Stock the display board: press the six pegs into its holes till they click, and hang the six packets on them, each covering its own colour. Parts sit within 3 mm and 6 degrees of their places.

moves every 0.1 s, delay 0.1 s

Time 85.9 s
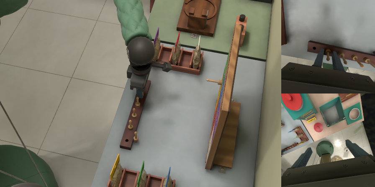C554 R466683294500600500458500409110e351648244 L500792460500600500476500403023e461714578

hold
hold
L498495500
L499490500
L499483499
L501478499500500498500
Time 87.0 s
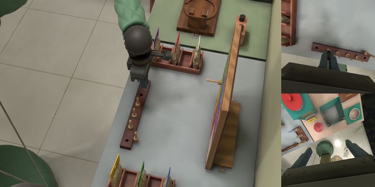C554 R466683294500600500458500409110e351648244 L506778459516599496476500403007e459712581

L523489485495500481500
L524491483495500481500
L524491482495500480500e511502491
L523491483496500480500e512500491
L523490483496500480500e512504491
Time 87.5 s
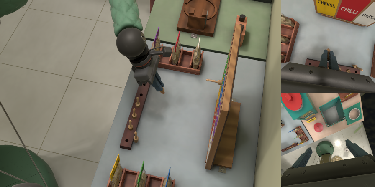C554 R466684294500600500458500409110e351648244 L519773450549586488476500403007e462712578

L522491483495500481500e512506490
L522491482495500481500e514507488
L523490482495500481500e514510488
L522490483495500481500e514512486
L521489483495500481500e515510485
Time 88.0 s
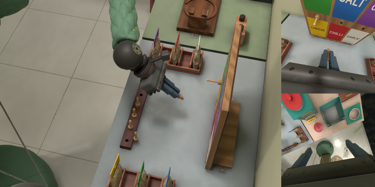C554 R466683294500600500458500409110e351648244 L533769441576562481476500403007e468716573

L522489483496500480500
L521489483496500480500
L520491485495500481500
L519493487495500480500
L516495490496500481500
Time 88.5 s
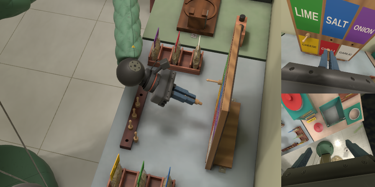C554 R466684294500600500458500409110e351648244 L545765432593530477476500403007e474723566

L514498493496500482500e511513486
L511500496496500484500
L507501497497500488500
L503500499499500493500
hold
